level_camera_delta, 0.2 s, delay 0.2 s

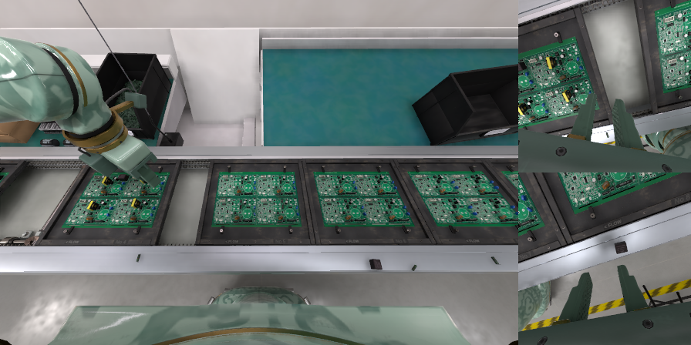R 760 346 36, 0 100 0, 99 0 -11, 34. L -239 318 191, 0 100 0, 88 0 -48, 23. Base. Head 0 57. Camera 493, 0 84 54, 100 0 0

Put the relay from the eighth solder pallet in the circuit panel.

R499500500500500500500 L499500500500500500500 B500469499
